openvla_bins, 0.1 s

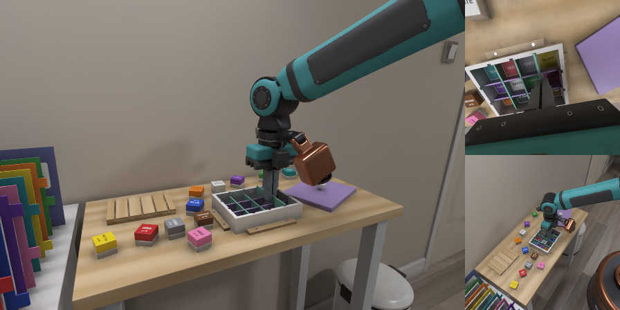R 88 92 622, -1 96 26, 90 -11 42, 2. Camera 294, 1 -96 -27

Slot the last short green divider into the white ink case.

128 130 128 128 128 128 0
